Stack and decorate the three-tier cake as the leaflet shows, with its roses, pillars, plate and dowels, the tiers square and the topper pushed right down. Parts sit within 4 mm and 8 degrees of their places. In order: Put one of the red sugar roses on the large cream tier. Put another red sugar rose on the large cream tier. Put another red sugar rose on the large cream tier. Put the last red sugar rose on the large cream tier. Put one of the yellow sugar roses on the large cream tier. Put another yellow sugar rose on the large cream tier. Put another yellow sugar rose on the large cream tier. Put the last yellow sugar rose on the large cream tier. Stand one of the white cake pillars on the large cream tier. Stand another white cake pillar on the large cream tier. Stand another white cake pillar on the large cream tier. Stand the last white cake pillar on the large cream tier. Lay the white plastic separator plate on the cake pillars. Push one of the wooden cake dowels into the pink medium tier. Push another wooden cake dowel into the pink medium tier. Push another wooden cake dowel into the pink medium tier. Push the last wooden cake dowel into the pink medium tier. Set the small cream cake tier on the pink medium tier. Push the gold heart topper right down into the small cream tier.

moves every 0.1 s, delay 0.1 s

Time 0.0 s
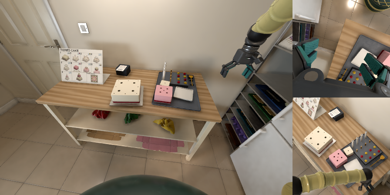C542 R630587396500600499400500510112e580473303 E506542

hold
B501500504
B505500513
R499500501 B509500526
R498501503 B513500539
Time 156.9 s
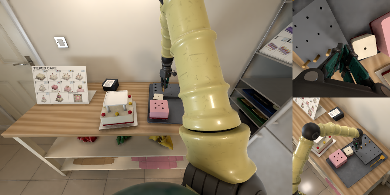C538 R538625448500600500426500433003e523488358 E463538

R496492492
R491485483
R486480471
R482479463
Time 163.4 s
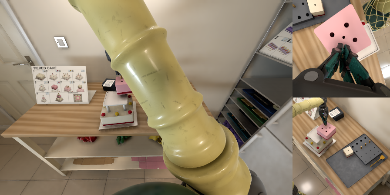C538 R457583419519597485438500421003e475482320 E463538

R473499464500502500500e507487482
R475500467e509488486
R480501475499501500500e507492492
R488503484499501500500
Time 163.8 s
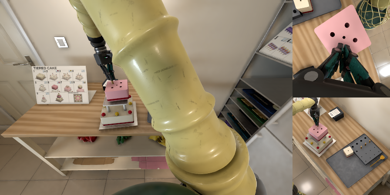C538 R446584405518597487437501423003e479477313 E463538

R495505493
R498504499
R498502501
R498501501500500500500
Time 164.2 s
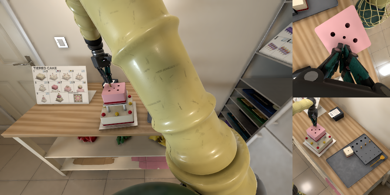C538 R443587402518597486436500423003e478476312 E463538

R501500499502500502500
R504501496504500504500
R505500495505500506500
R505500496505500507500
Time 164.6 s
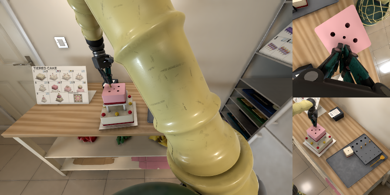C538 R444587401512599491436501423003e480474310 E463538

R504500497506500508500
R504502497506500507500
R503507497504500504500
R501513499
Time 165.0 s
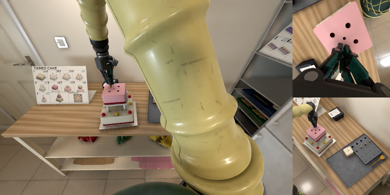C538 R446588400501600499436500423003e487469306 E463538

R500512500
R500509500
hold
R500500499500500501500
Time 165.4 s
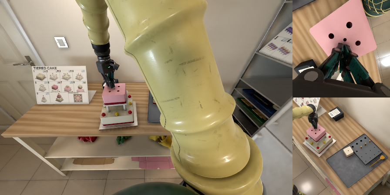C538 R446593400501600500436500423003e487470308 E463538

hold
R500500500
hold
hold
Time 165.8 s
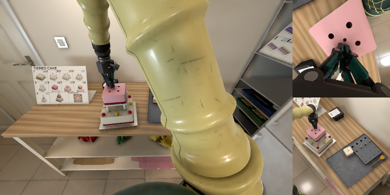C538 R446593400500600500436500423003e487470308 E463538

hold
R499500500
hold
hold
hold
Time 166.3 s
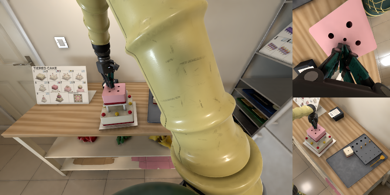C538 R446593400500600500436500423003e487470308 E463538

R500499500501500500525
R500500500
hold
hold
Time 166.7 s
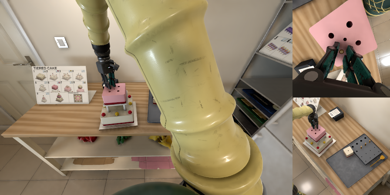C538 R446593400500600500436501423031e487470308 E463538

hold
hold
R502490500500501500500
R506482503500502500500
R517482511500505500500e508496499
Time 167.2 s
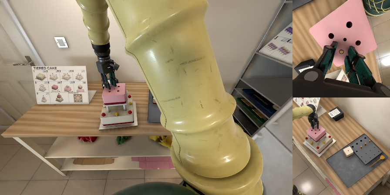C538 R446591400500600500436500423031e488469307 E463538

R529488519499508500500e510498506
R538497526499511500500e511500514
R544503529500513500500e511501518
R545507529501513500500e511503521
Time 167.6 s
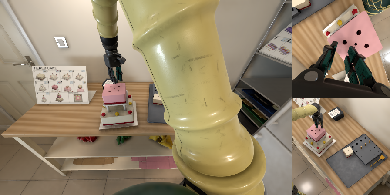C538 R457586408500600500427500431031e492468310 E463538

R545510528500513500500e511505523
R545513529500513500500e510507525
R544514529501513499500
R543515528501512499500
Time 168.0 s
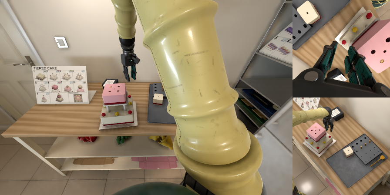C538 R477590421499600499415499447031e497470320 E463538

R543515528500512499500
R543517528500512499500
R543519528501513500500
R542520527501513500500e511516529
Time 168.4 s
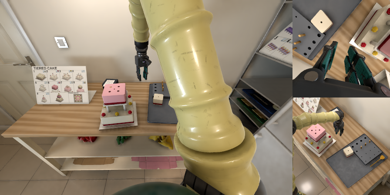C538 R497597434500600499407500464031e503475333 E463538

R542520527501512500500e510518529
R541522527501512499500e512519530
R541523527501512499500e513519531
R540525526500511500500e514521531
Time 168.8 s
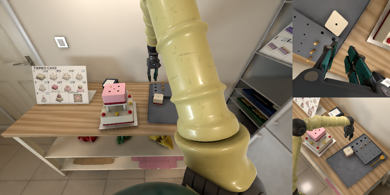C538 R515607446500600500401500483031e509482346 E463538

R539527525500511500500
R536531523501511499500
R532532520501509499500
R521529513501506500500
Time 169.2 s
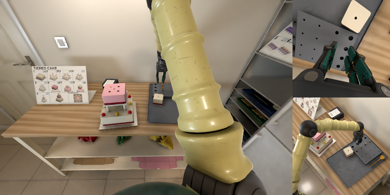C538 R533619457500600499400500500031e515493360 E463538

R510524507501503500500
R503513502
hold
hold
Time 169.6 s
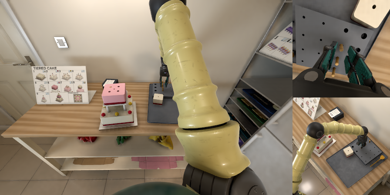C538 R539630461500600500400500506031e519500367 E463538

R499499499
R499501500
R499508499
R499514498
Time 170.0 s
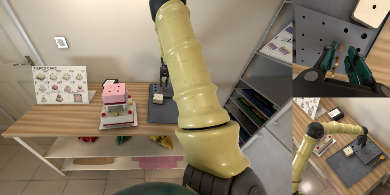C538 R539630461500600500400500506031e519500367 E463538

R499515499
R500512500
R500506500
R500501499
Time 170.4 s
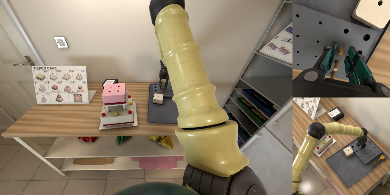C538 R539636461500600500400500506031e519503369 E463538

hold
R500499499500501500469
hold
R500500500500500500500
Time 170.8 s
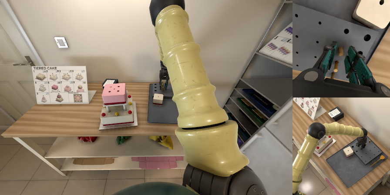C538 R539636461500600500400500506028e519503370 E463538

hold
hold
hold
R499492499
